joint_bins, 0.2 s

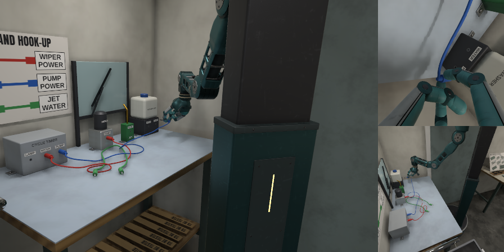R joints 2 32 69 0 -100 -40, 628 41 79, 51 39 -76, 60 47 64, 22, tips 0 29 104, 12 7 150, -12 7 151. Torso joints 726. Base. Camera -666 398 391, 91 -33 -24, -33 -94 5

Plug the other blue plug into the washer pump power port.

125 130 110 128 143 128 12 128 128 128 128 128 128 128 128 128 128 128 128 128
